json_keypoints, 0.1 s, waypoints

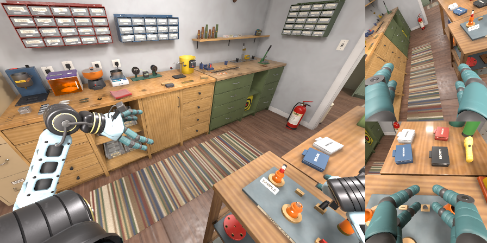R 626 -202 992, 68 -27 -68, -37 -93 1, 22, tips 19 -19 131, 19 19 131, -19 18 131, -19 -18 131. L 368 412 1132, 81 -20 -55, -44 -83 -35, 112, tips 19 66 131, 19 -66 131, -19 -66 131, -19 66 131. Base. Camera 124 54 1447, 66 49 -57, 59 -81 0
{"right": {"points": [544.7, -169.5, 1074.1, 633.8, -182.7, 992.1, 618.5, -221.4, 992.3], "thumb": [18.6, -18.8, 130.9], "index": [18.6, 19.0, 131.3], "middle": [-18.6, 18.4, 130.8], "ring": [-18.6, -17.9, 130.9]}, "left": {"points": [270.7, 436.5, 1198.2, 338.9, 357.9, 1109.3, 397.1, 466.8, 1155.2], "thumb": [18.6, 66.1, 131.0], "index": [18.6, -66.1, 131.0], "middle": [-18.6, -66.1, 131.0], "ring": [-18.6, 66.2, 131.0]}, "base": [0.0, 0.0, 0.000]}

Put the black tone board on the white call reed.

{"right": {"points": [548.4, -170.0, 1064.3, 636.6, -186.1, 982.0, 620.5, -223.6, 982.0], "index": [18.6, 18.9, 131.2], "middle": [-18.6, 17.5, 130.8], "ring": [-18.6, -17.8, 130.9]}, "left": {"points": [270.5, 436.2, 1198.5, 338.8, 357.6, 1109.6, 397.0, 466.4, 1155.7]}, "base": [-0.2, -0.2, 0.000]}
